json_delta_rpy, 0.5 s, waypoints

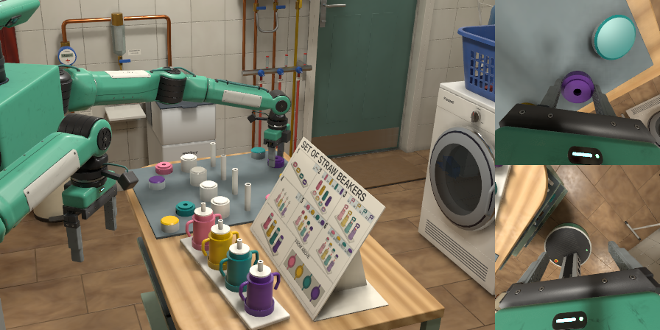R 362 -267 270, 0 0 -100, -21 -98 0, 110. L 656 695 26, 0 -1 -100, 38 92 0, 55. Base. Camera 737 -1224 873, -8 91 -41, 99 10 2

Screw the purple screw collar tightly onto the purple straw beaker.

{"right": {"position": {"x": -0.1, "y": 0.1, "z": 0.1}}, "left": {"position": {"x": -3.0, "y": -21.2, "z": 83.3}, "rotation": {"roll": -0.1, "pitch": -0.2, "yaw": 2.4}, "grip": 0.41}}
